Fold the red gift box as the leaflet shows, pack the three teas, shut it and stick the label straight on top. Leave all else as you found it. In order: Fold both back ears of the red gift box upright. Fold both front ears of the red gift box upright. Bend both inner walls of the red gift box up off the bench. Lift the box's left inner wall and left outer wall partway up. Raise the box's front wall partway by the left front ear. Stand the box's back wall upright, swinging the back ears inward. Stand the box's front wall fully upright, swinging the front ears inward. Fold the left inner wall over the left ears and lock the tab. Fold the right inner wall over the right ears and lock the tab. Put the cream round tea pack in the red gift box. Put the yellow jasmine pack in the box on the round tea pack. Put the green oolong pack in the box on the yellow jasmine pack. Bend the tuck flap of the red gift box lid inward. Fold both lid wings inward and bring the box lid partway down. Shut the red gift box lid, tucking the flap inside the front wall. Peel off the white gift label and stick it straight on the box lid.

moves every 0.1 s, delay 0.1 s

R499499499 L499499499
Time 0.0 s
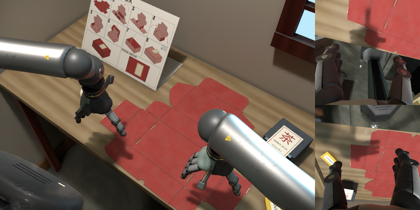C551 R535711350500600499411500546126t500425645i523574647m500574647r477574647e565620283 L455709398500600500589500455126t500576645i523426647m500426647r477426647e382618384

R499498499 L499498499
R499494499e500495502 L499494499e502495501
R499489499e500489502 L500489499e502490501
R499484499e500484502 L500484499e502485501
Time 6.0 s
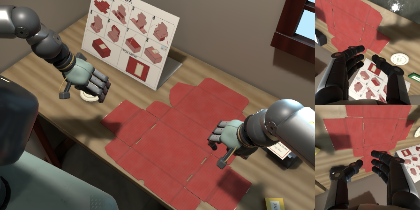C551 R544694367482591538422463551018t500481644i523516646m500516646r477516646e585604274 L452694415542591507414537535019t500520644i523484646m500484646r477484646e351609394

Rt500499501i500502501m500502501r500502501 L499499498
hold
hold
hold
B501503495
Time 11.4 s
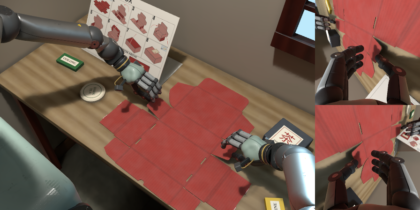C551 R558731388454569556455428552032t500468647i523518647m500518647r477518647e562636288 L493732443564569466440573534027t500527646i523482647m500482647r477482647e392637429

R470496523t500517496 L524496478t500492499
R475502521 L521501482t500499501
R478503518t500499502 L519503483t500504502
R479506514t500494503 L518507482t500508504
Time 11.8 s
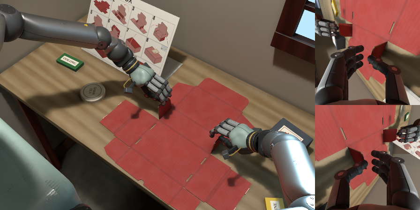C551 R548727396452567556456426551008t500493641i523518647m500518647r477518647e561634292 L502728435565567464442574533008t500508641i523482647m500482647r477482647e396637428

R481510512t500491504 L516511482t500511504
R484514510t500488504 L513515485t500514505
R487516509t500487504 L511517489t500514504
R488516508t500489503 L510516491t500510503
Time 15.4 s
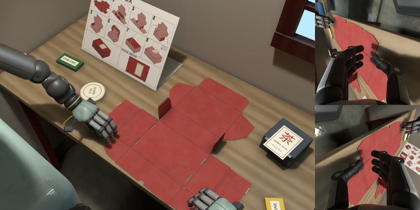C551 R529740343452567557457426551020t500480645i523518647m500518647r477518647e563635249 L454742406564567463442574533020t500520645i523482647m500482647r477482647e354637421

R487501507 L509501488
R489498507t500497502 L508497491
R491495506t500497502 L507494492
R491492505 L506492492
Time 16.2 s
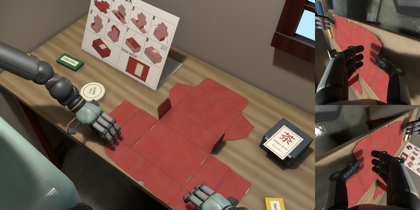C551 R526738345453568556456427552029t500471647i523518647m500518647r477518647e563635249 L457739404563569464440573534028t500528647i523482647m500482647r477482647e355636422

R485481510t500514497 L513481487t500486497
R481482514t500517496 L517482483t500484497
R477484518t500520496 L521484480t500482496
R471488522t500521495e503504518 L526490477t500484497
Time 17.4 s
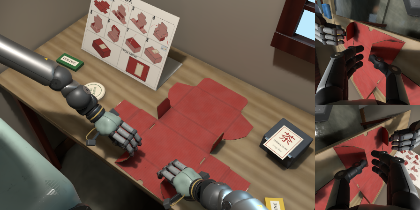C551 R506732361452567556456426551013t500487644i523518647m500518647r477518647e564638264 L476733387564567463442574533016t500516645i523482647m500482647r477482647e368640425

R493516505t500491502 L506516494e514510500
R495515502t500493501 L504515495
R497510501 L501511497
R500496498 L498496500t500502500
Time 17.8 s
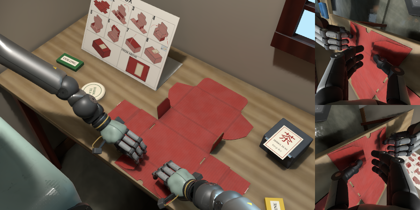C551 R503739364452567557457426551021t500479646i523518647m500518647r477518647e563643269 L480740385565567463442574533022t500522646i523482647m500482647r477482647e374644425

R502482496t500495501 L496482502
R510473492 L490473508
R515475486t500499500 L483474512t500501500
R519481482t500502500 L479481515t500499500
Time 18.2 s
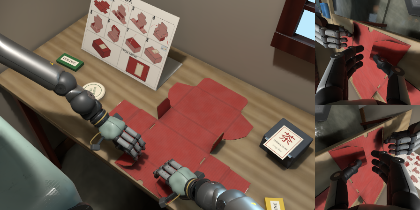C551 R505733363452567557456426551024t500476646i523518647m500518647r477518647e564639265 L478734386564567464441574533023t500523646i523482647m500482647r477482647e369641425

R522487480t500504499e501484477 L477488517t500497499
R527490477t500504499 L473490522t500496499e474485494
R529491476 L471491523e475485493
R519494483 L481494515
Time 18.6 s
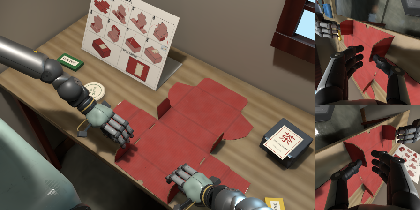C551 R515726354452567557456426551022t500478645i523518647m500518647r477518647e564632253 L467728394565567464441574533022t500522645i523482647m500482647r477482647e358634423

L493498504
Rt500501500
hold
hold
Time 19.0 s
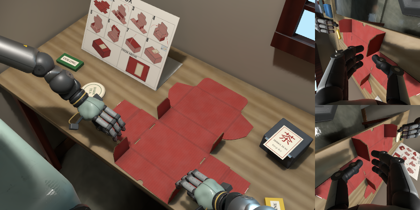C551 R520725350452567557457426551021t500479645i523518647m500518647r477518647e564631248 L462726399565567463442574533020t500520645i523482647m500482647r477482647e353632422

hold
R513499497500502500500 L495499512500494499500
R529499497500505500500 L491499528500486499500
R545499496500508500500 L486499544500479500500
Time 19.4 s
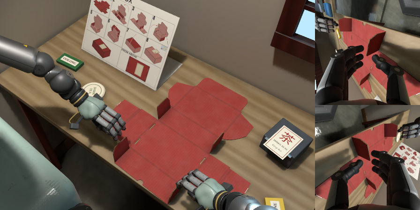C551 R522725350452567557457426551020t500480645i523518647m500518647r477518647e563630248 L462726401566567466441574531020t500520645i523482647m500482647r477482647e352632421

R555500495500509500500 L484499554500474500500
R561500495500510500500 L483500558500472500500
R561501495500510500500 L484501559500472500500
R554507496500509500500 L486505553500473499500
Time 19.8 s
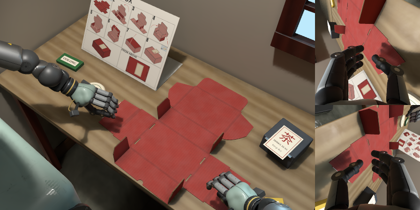C551 R545725348460567563464426557020t500480645i523518647m500518647r477518647e562629243 L455726424574567492433574507020t500520645i523482647m500482647r477482647e342631416

R544515498500508500500e502505511 L489513544500476499500e504505502
R523528501500505499500e503511518 L496528525500486500500e515511508
R506537503e502518521 L502539508e523518511
R497533503e501518518 L503534499
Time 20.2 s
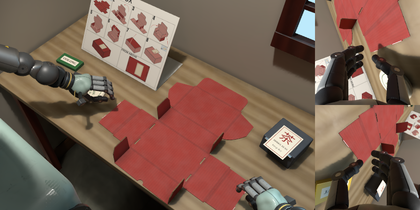C551 R564732348467567567471426560020t500480645i523518647m500518647r477518647e563632246 L451733443573567516435575486020t500520645i523482647m500482647r477482647e343633416

R495521502 L503521496
R491508505 L506509492
R487502507 L510502488
R488498507 L509497490
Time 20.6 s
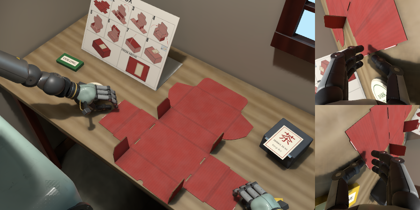C551 R563742350468567567471426560018t500482644i523518647m500518647r477518647e563637252 L453744442573567516435574485018t500518644i523482647m500482647r477482647e349638419

R492494505t500498501 L507493493t500502501
R492491505 L507489493
R492487505 L507486493t500498500
R491484505t500505499 L508483492t500495499
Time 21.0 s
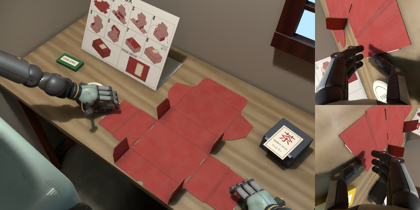C551 R561740351469568566470427561025t500475646i523518647m500518647r477518647e563636251 L454742441572568517434574486024t500524646i523482647m500482647r477482647e349638419

R489482506t500508498 L509482491
R487481509502499502500t500511498 L511481488499502498500t500492499
R484480512t500513497 L514481486498505498500t500492498
R479481516502498502500t500515497 L518483482498510498500t500492499
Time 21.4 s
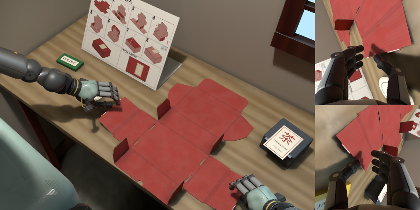C551 R560734352470569566470427562029t500471647i523518647m500518647r477518647e563633248 L456735440571568518434574487024t500524646i523482647m500482647r477482647e347635418

R475484520502497503500t500517496 L523485480498514498500t500494499
R472489523502496503500t500515497e503499514 L524491479498518499500
R473494523501496502500e504499518 L523495480499520500500t500506503
R475499522501497501500t500499502 L522499481499521500500t500509504e525499512
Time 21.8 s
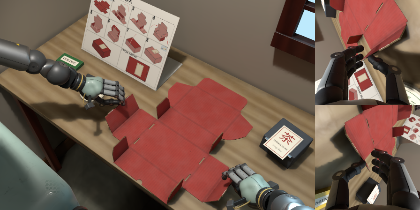C551 R552726357467568565468426560011t500490641i523518647m500518647r477518647e564631250 L463727433574567503433574498009t500509641i523482647m500482647r477482647e349633420

R477501518501497501500t500494503 L520502481500520500500t500512505
R486499509t500492503 L512503487500513500500t500514505
R497499499t500492502 L501503495500503500500t500515505
R509498489500502500500t500494501 L488502506500490500500t500517505
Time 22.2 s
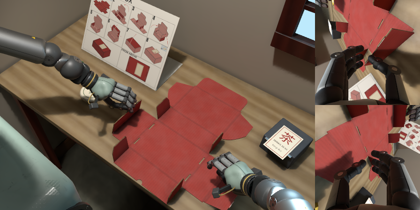C551 R544726365463567564467426558014t500487644i523518647m500518647r477518647e565632257 L472727426573567483435575515010t500511642i523482647m500482647r477482647e358633424

R519499483500503500500 L477503515500481500500t500518505
R522505481500503500500 L473509519500478501500t500520505
R524510480500503500500 L473515521499478501500t500521506
R529506477500503500500 L470513523499482501500t500523506
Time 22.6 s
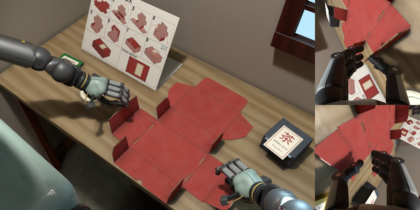C551 R551727359465567566469426559019t500481645i523518647m500518647r477518647e564631252 L465727432575566501434575500012t500512642i523482647m500482647r477482647e350633420

R533500474 L468507525500485501500t500523506
R522498481500501500500 L478498519501491499500t500501500
R506498492 L491497505500497499500t500491498
Lt500488497
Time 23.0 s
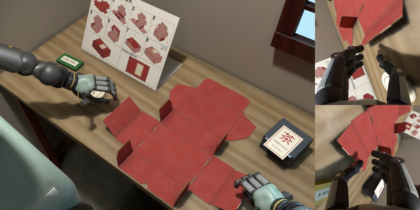C551 R563729350467567567471426560020t500481645i523518647m500518647r477518647e563631245 L453730442573567516435574486032t500532648i523482647m500482647r477482647e343632416

hold
hold
hold
hold
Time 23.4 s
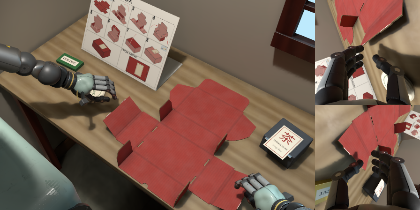C551 R563729350467567567471426560020t500481645i523518647m500518647r477518647e563631245 L453730442573567516435575485021t500521645i523482647m500482647r477482647e343632416

Lt500499500
R499500500
hold
hold
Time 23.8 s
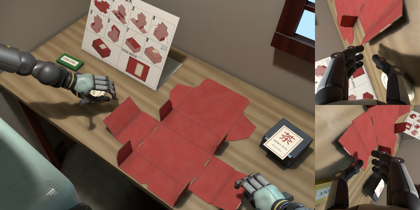C551 R563729350467567567471426560020t500481645i523518647m500518647r477518647e563631245 L453730442573567516435575485020t500520645i523482647m500482647r477482647e342632416

hold
R490492506496502498500t500496500i500504500m500504500r500504500 L499499498501503501500t500501500i500499500m500499500r500499500
R480485514491503497500t500493500i500507500m500507500r500507500 L499499496502507501500
R468479525486504495500t500492500i500508500m500508500r500508500e507484524 L499498495503515501500
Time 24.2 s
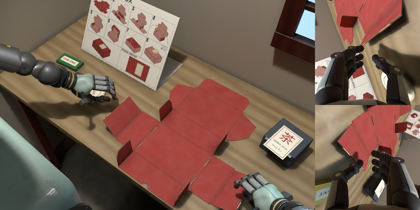C551 R561728351469569565471428563021t500480645i523518647m500518647r477518647e563630246 L453730442573567515434574487020t500520645i523482647m500482647r477482647e342632416

R459478532482505494500t500499500i500501500m500501500r500501500e510481544 L499498494504523501500i500499500m500499500r500499500
R454486537476507492500t500498500i500502500m500502500r500502500 L499497494504526501500e511493508
R453497537472508491500t500496500i500504500m500504500r500504500e501494592 L499497493504526502500e515494510
R456502535474507491500t500492500i500508500m500508500r500508500e490509597 L500496493505524502500
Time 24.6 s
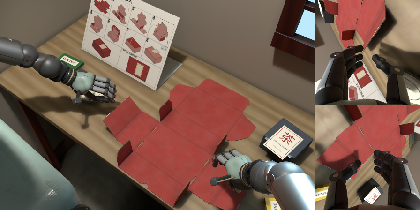C551 R545721363480587546471450582031t500475645i523524647m500524647r477524647e566623264 L453729439573568497433573511022t500521645i523481647m500481647r477481647e345631418

R460506530476507492500t500489500i500510500m500510500r500510500e478512595 L500497492504522502500
R460511528479506492500t500488500i500511500m500511500r500511500 L502497491504521502500
R461521528483505493500t500487500i500512500m500512500r500512500 L503500491504520502500
R466532524488504496500t500487500i500512500m500512500r500512500 L505505491503516502500
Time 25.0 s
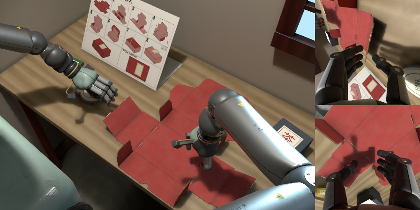C551 R528724377496599513476486596050t500466645i523533647m500533647r477533647e558626305 L453728436567571476440570538022t500521645i523481647m500481647r477481647e351629421

R473540519i500509500m500509500r500509500 L509510490502509502500
R482540512499500500500 L511514488
R492532505 L511514488501500501500
R497523501 L510513491502499501500
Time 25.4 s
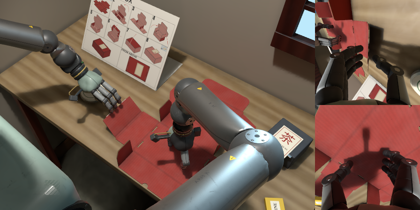C551 R516740386500600502479498598073t500454645i523545647m500545647r477545647e543636324 L456733432561573468445567549022t500521645i523481647m500481647r477481647e358630424

R499514499 L507510494
R499514498 L504506496
R500515497m500501500 L503503499500500501500
Ri500502500m500502500
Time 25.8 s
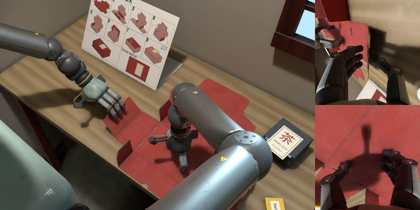C551 R515744387500600502479499598076t500451644i523545646m500545647r477545647e540639326 L459737429560574470444566550022t500521645i523481647m500481647r477481647e362633425

Rr500502500
Ri500503500
Rm500503500
Rt500502502i500504501r500503501
Rm500503501r500503500 L502499500
Rt500503502m500504501
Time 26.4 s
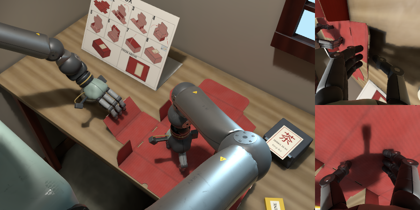C551 R515744387500600501479499598076t500451644i523545646m500545646r477545646e540639326 L459737429560574470444566550022t500521645i523481647m500481647r477481647e363633425

Ri500504501r500503500
Ri500505501 L501499500
Rr500500501
Rr500499500 Lt500498500i500502500m500502500r500502500
Ri500505501 Lt500494500i500505500m500505500r500505500
Rr500498500 Li500505500m500505500r500505500
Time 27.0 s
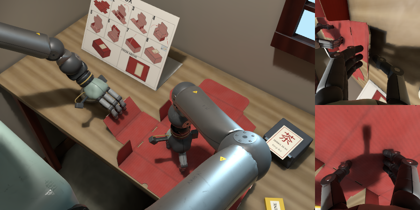C551 R515744387500600501479499598076t500452645i523545646m500545647r477547647e540639327 L460737429560574470444566550021t500520645i523482647m500482647r477482647e363633425

Rt500503501i500506501m500504500 Lt500494500i500505500m500505500r500505500
Rr500499500 Lt500494500i500505500m500505500r500505500
Lt500494500i500505500m500505500r500505500
Lt500494500i500505500m500505500r500505500
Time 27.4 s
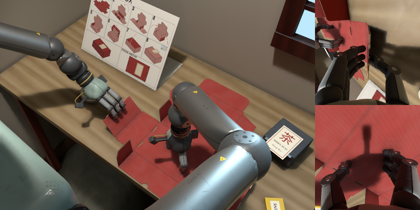C551 R515744387500600501479499598077t500452645i523545647m500547647r477546647e540639326 L460737429560574470444566550008t500514645i523488647m500488647r477488647e363633425

Rt500504501i500507500 Lt500494500i500506500m500506500r500506500
L502498499501500501500t500494500i500506500m500506500r500506500
L508485493507499510500t500496498i500503499m500502499r500502499
Ri500508501m500500501 L516470487514498520500t500487493i500507496m500506497r500505497e520472509
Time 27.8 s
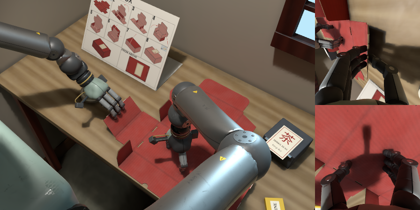C551 R515744387500600501479499598079t500452645i523545646m500548646r477546646e540639327 L460737429558576471442563551000t500510646i523491648m500492648r477493647e363633425

L522464482519498526500t500478486i500511493m500510494r500509494e542466513
Rm500499501 L524465479520498527500t500476485i500513493m500512494r500511494e563465513
R500515497 L526470478517498522500t500476486i500513494m500513494r500513494e571469507
Rm500498500 L528475477513499516500t500477487
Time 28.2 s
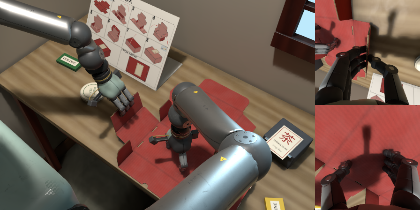C551 R515744387499600501479499598079t500452645i523545647m500548647r477546646e540639326 L469722422528596496424524561000t500507644i523492646m500493646r477493646e379620430

L530482475510499513500
Ri500509500m500497500 L533486473509498513500
L536493471509498513500
Rt500505501m500497500 L536498471508499511500t500482490i500510496m500511495r500512495e577494470
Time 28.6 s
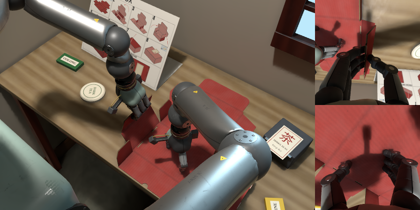C551 R515744387500600501479499598079t500452645i523545647m500548647r477546646e540639326 L482715412508599512421499561000t500507644i523493646m500493647r477492647e410612428

L520500484t500493497i500503499m500504498r500505498e540496482
Rm500496500 L499499500499500500500t500501500i500500499m500500499r500501499
L482499514495500494500i500499499m500500499r500501499
Rm500495500 L472501521492501490500t500501500r500501499
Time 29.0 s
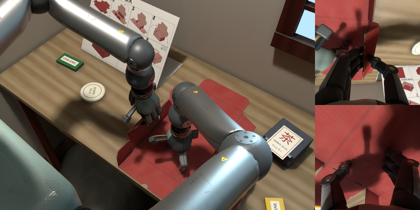C551 R515744387500600501479499598078t500452645i523549647m500548646r477546646e540639327 L488714408503599516421492561000t500508644i523492647m500490647r477489648e427609422

Ri500504501 L468505524491501488500t500501500i500499500m500500499r500500499
L470509523491501489500t500503500i500498500m500498500r500498499
Ri500504501m500496501 L476511519492501491500t500507500i500493500m500493500r500494499
Ri500503501 L482509515494501493500t500503500i500498500m500498500r500499500
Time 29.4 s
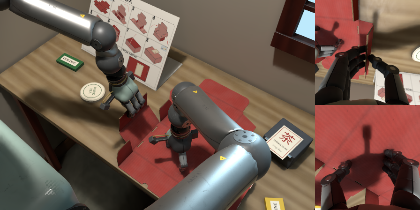C551 R515744387500600501479499598076t500452645i523548647m500545646r477546646e540639327 L474717418519598503422513562004t500511644i523490646m500490646r477489646e399613430

Rt500506501 L489492510497500495500t500504500i500496500m500497500r500497500e471497500
Ri500502500m500498500 L494475505t500506500i500495500m500495500r500495500e483487499
L499478501t500508500i500493500m500493500r500493500e494489499
Rm500499500 L500491500500500501500
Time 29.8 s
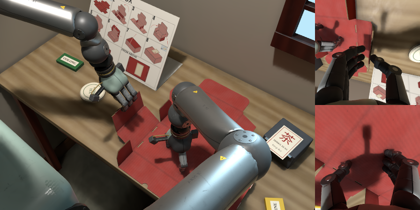C551 R515744387500600501479499598076t500451645i523548647m500545647r477546646e540639326 L470712422525597499423520561014t500516645i523485646m500484646r477484646e384613430

Ri500501501m500499501
hold
Rt500507501i500500501m500500501
hold
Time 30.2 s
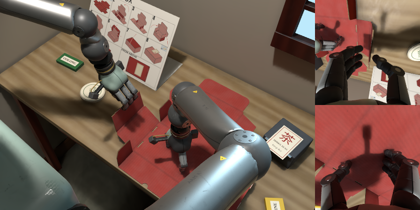C551 R515744387500600501479499598076t500451645i523548647m500545647r477546646e540639327 L470711422524597499423519561024t500522645i523480646m500480646r477480646e384612430

hold
Ri500499500 L501501500
Rm500501500
Ri500498500
Rt500508501
Rm500502501 L501500499
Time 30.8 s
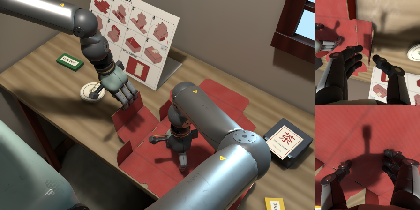C551 R515744387500600501479499598076t500451645i523548646m500545646r477546646e540639327 L470711422524597499423519561024t500522645i523480646m500480646r477480646e384612430

Ri500497501 L501500493501500500500
L499500481504500499500t500496499i500501500m500502500r500502500
Ri500496501r500501500 L498502467509499498500t500501500i500499500m500500501r500500501
Rt500509501m500503501 L497507454513498497500t500497500i500501500m500502500r500502500
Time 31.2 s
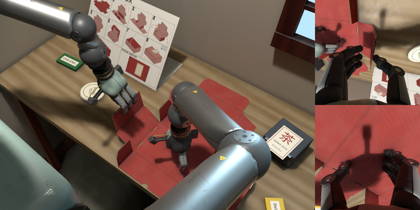C551 R515744387500600501479499598076t500451645i523548647m500545646r477546646e540639327 L469711416525597504423518562023t500521644i523481646m500480646r477480646e384612430

Ri500495501 L497516446515498496500t500501501m500501500r500501500e542507499
L498527449514499496500t500500501
L499534456512499497500
Ri500494500m500503500 L500535468509499497500
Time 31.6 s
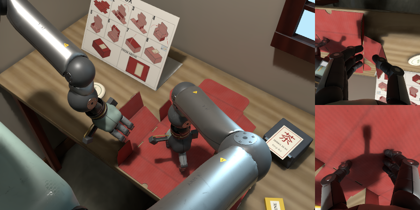C551 R515744387500600501479499598076t500452645i523548647m500545647r477546646e540639327 L468720394530592524423509563022t500521645i523481646m500481647r477481647e401616430

Ri500493500 L499534480505499498500
Rm500504500 L498533490
Ri500492500 L498528497e501519497
L498522498e498513498
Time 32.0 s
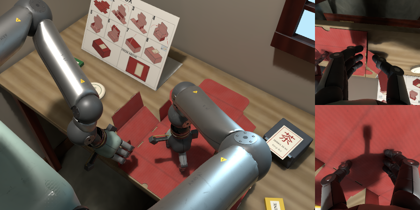C551 R515744387500600501479499598076t500452645i523548646m500545646r477546646e540639327 L467734387532590530422507563022t500521645i523481646m500481647r477481647e418630425

Rm500504501r500500501 L499513498
Rt500509501i500492501 L500506499
Rm500505501
Rr500499500
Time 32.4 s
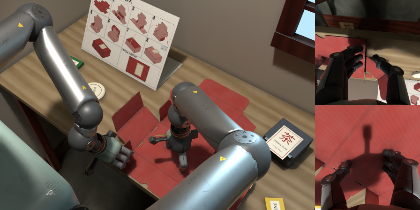C551 R515744387500600501479499598076t500452645i523545647m500545647r477546647e540639327 L467739386532590530422506563022t500521645i523481646m500481647r477481647e417634425

Rt500509500
Ri500494500
Lt500498500m500502500r500502500
Lt500494500i500504501m500505500r500505500
Ri500495500m500505500 Lm500505500r500505500
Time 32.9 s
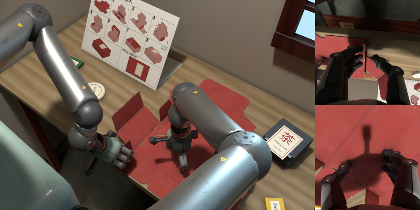C551 R515744387500600501479499598076t500452645i523545647m500545647r477546647e540639326 L467739386532590530422507563021t500521645i523481646m500482647r477482647e417634425

Rt500509501 Lt500494500i500505500m500505500r500505500
Rm500505500 Lt500494500i500506500m500505500r500505500
Lt500494500i500506500m500505500r500505500
Lt500494500i500506500m500506500r500506500
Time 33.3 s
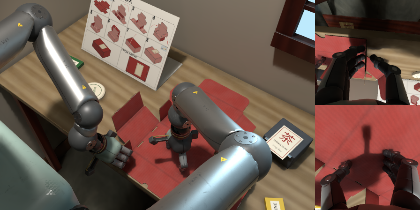C551 R515744387500600501479499598076t500452645i523545646m500546647r477546647e540639326 L467739386532590530422507563009t500514645i523486647m500487647r477487647e417634425

Ri500496501 Lt500494500i500506500m500506500r500506500
Ri500497501m500506500 Lt500497500i500502500m500506500r500506500
L503497503498500502500t500495498i500503498m500502499r500501499
L506493506496500504500t500491495i500506497m500504497r500502498
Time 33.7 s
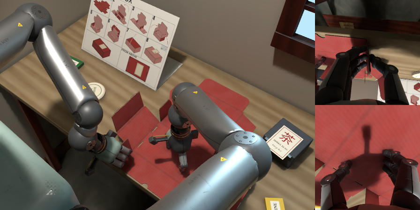C551 R515744387500600501479499598077t500452645i523545646m500547647r477546647e540639327 L467739386532590530422507563000t500510646i523490648m500492648r477493647e417634425

Rt500510501m500502500r500499500 L510490510494500505500t500486493i500508496m500506496r500504497
Ri500498501m500498500 L513488514492500506500t500488493
Rm500496500 L516489518491500507500t500488494i500508497m500508497r500506497
Rm500496500 L519491520490500508500i500507498r500507497
